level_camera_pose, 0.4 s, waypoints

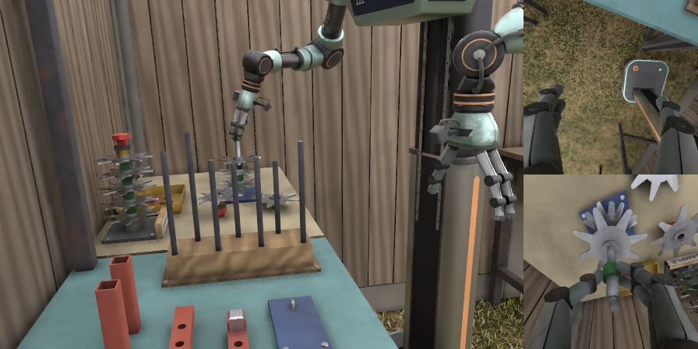R -89 208 1325, -33 94 6, -21 -1 -98, 16, tips 0 -17 144, 12 15 146, -12 17 146. L 338 234 667, 0 100 0, -36 0 93, 126, tips 0 75 145, 12 -74 147, -12 -74 147. Base. Camera 422, -1 25 97, 100 5 0
R478552581467594506479499402016t500500500i500500500m500500500 L584558417500600500464500593126t500500500i500500500m500500500 B500500500

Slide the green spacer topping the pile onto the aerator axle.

R478564581467594506479499402001t500514495i500489496m500488496
